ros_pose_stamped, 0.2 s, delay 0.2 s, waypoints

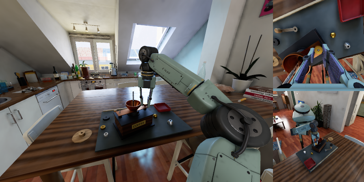R 701 76 130, 3 3 -100, 15 -99 -3, 23. Base. Head 13 19. Camera 247 21 352, 92 21 -32, 22 -97 0
pose: {position: {x: 0.7007, y: 0.0756, z: 0.1296}, orientation: {x: -0.997, y: -0.075, z: -0.014, w: 0.015}}
gripper: {position: 0.0229}
base: {forward: 0.0000, left: 0.0000, turn_left: 0.000}
head: {pan: 0.226, tilt: 0.331}

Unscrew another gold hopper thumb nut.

pose: {position: {x: 0.7040, y: 0.0702, z: 0.1296}, orientation: {x: -0.862, y: -0.506, z: -0.018, w: 0.005}}
gripper: {position: 0.0188}
